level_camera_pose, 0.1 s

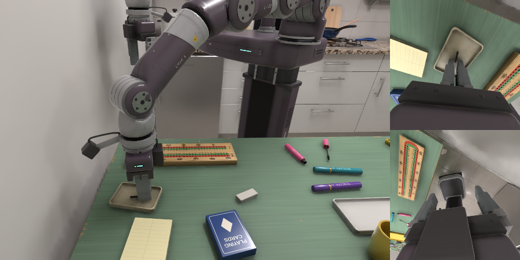R -159 169 740, 0 100 0, -66 0 75, 94. L -103 369 391, 2 100 1, -17 0 98, 10. Camera 386, 1 47 88, 100 -2 0
R460542435500600500434500575094 L474592348502600501483500598010

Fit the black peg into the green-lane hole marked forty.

L474593348501600501483500598010
